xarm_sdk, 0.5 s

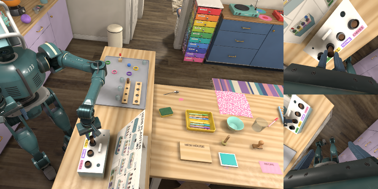R 383 -165 378, 0 0 -100, 0 -100 0, 110. L 535 93 157, 1 -1 -100, -34 -94 1, 21. Base. Camera 1055 -180 1084, -42 55 -72, 74 66 7
right.set_servo_cartesian([382.8, -164.7, 377.8, -179.9, 0.0, -0.1])
right.set_gripper_position(850)
left.set_servo_cartesian([535.3, 93.4, 156.8, 179.5, -0.8, -19.8])
left.set_gripper_position(165)
base.move(0.0, 0.0, 0.0)

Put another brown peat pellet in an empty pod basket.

right.set_servo_cartesian([382.9, -164.7, 377.6, -179.9, 0.0, -0.1])
left.set_servo_cartesian([535.4, 93.5, 118.5, 179.5, -0.8, -19.7])
left.set_gripper_position(150)
base.move(-0.2, -0.1, 0.0)
